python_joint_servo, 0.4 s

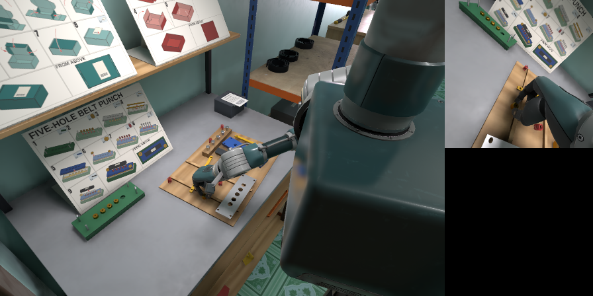R joints -24 51 -18 122 0 -58 66, 348 -269 26, 0 0 -100, 96 -27 0, 3, tips 14 33 124, 17 58 125, 6 44 68, -10 40 60, -21 40 54. Torso joints 813. Base. Camera 141 264 736, 20 -73 -66, -96 -29 3
arm.servo_j([-0.421, 0.894, -0.318, 2.131, 0.000, -1.014, 1.145])
arm.gripper.move(0.003)
arm.move_thumb(0.014, 0.033, 0.124)
arm.move_index(0.017, 0.058, 0.125)
arm.move_middle(0.006, 0.044, 0.068)
arm.move_ring(-0.010, 0.040, 0.060)
arm.move_little(-0.021, 0.040, 0.054)
torso.move(0.813)
base.move(0.000, 0.000, 0.000)

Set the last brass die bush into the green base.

arm.servo_j([-0.396, 0.964, -0.280, 2.243, 0.093, -1.120, 1.144])
arm.gripper.move(0.000)
arm.move_thumb(0.019, 0.051, 0.118)
arm.move_index(0.019, 0.041, 0.118)
arm.move_middle(0.006, 0.044, 0.063)
arm.move_ring(-0.010, 0.041, 0.057)
arm.move_little(-0.021, 0.042, 0.051)
